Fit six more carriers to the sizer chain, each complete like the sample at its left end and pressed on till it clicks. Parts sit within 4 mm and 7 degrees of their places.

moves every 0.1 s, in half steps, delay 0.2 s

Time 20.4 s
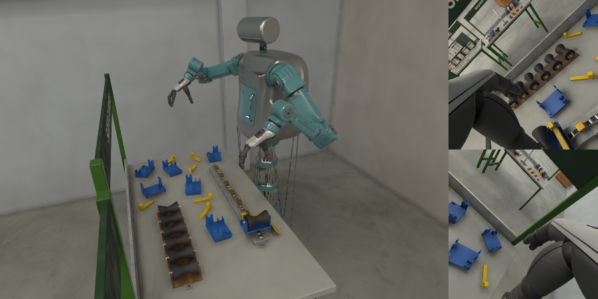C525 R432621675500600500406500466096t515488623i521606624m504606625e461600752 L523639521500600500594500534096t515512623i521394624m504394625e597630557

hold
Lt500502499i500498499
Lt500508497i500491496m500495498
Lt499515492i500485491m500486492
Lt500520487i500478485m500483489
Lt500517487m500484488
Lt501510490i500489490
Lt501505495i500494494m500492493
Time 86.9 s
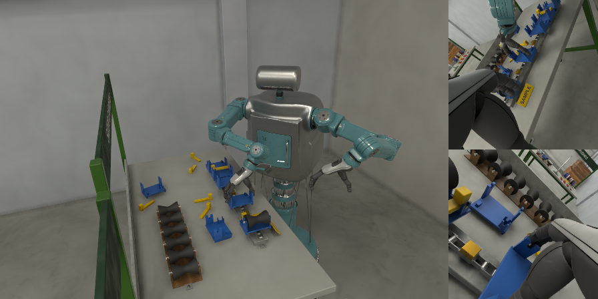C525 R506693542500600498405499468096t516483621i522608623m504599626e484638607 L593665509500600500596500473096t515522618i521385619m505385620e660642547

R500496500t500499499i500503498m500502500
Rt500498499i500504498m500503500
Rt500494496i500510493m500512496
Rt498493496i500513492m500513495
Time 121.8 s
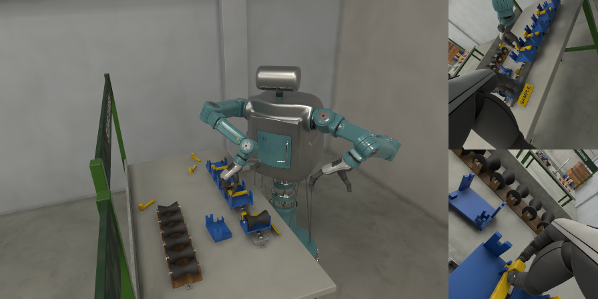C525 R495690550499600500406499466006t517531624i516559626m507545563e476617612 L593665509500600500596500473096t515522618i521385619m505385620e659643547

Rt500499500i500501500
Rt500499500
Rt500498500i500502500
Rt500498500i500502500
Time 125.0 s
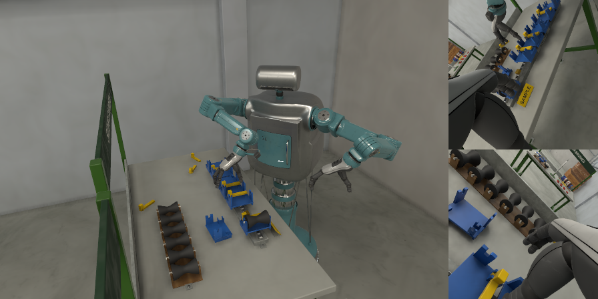C525 R495679550499600500406499466096t515488623i521605624m504603626e476610614 L593665509500600500596500473096t515522618i521385619m505385620e660642547

R478502496504486501500t500503501i500493502m500498500
R454504492509470504500t500508501i500487501m500492499
R435506490513458507500t500511501i500484501m500489499
R429506488514452508500t500511501i500488500m500489500
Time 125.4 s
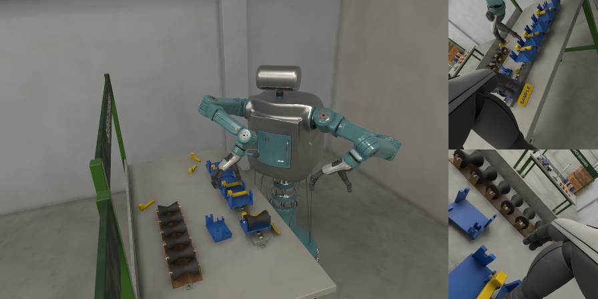C525 R493679550498600502408499460096t515489623i521602625m504605626e475610615 L593665509500600500596500473096t515522618i521385619m505385620e660642547

R425506488513450509500t500512500i500489500m500488500
R422508488512450511500t500512500i500488500m500488500e461502533
R421510490512448514500t500512500i500490500m500488500e466504530
R422510488511448515500t500511500i500495500m500489500e467506533
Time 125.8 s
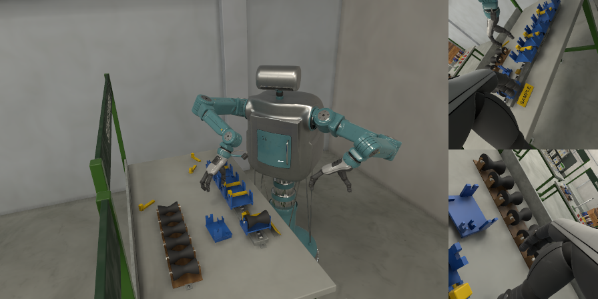C525 R478680548490599510427499432070t515503625i521585625m504590625e467611621 L593665509500600500596500473096t515522618i521385619m505385620e660642547

R424514489509448514500t500502500m500499500e468510531
R423516491507448515500t501506500i500495500m500499500
R424516492505448516500t500502500i500499500m500498500
R423514491504450518500i500498500m500498500
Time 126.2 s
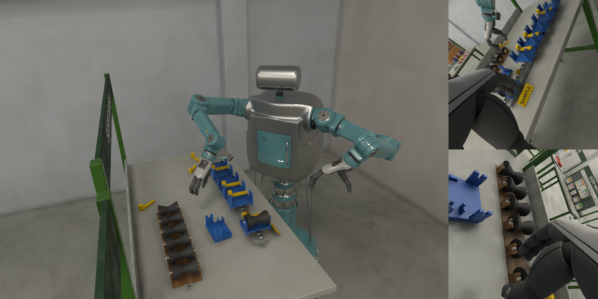C525 R459683545474596510462500408052t515513624i521577625m504582625e458613629 L593665509500600500596500473096t515522618i521385619m505385620e660642547

R424514492504450518500t500507499i500496499m500495499
R424516492503448517500t500501500i500501500m500499500
R426516493500448517500m500499500e480520520
R427516494500452517500
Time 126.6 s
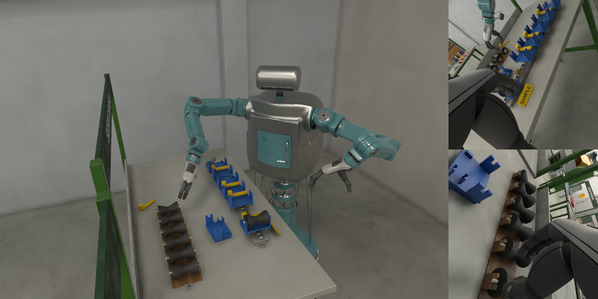C525 R442686543461592501497500400042t515519624i521574625m504577625e453618635 L593665509500600500596500473096t515522618i521385619m505385620e660642547

R435512495498456516500
R446510496496464512500
R468504497497478508500
R487502498
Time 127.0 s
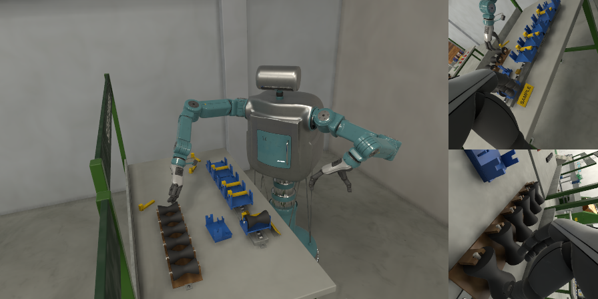C525 R430688542454588488525500403046t515517624i521577625m504578625e450621638 L593665509500600500596500473096t515522618i521385619m505385620e660642547

R498500499
hold
hold
R502528501
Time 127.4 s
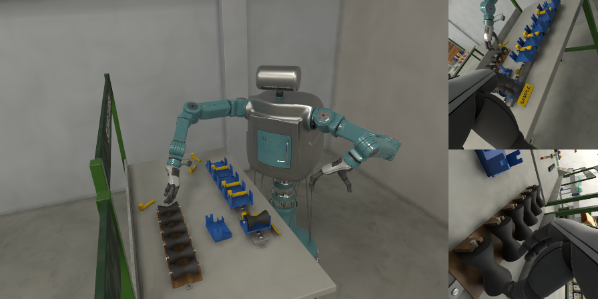C525 R427689541452587484532500405046t515517624i521577625m504578625e449624639 L593665509500600500596500473096t515522618i521385619m505385620e660642547

R503556500t500503500i500497500m500498500
R500564500t500505500i500495500m500495500
R498552499i500495500e507524487
R500538500t500505500i500495500m500495500
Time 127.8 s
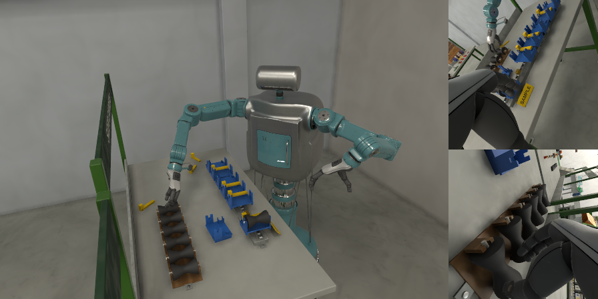C525 R427696541453587484532500405044t515518624i521575625m504577625e450627638 L593665509500600500596500473096t515522618i521385619m505385620e660642547

R502528501t500504500i500495500m500495500
R500516500t500504500i500495500
R500506500t500504500i500495500m500495500
Rt500504500i500495500m500495500
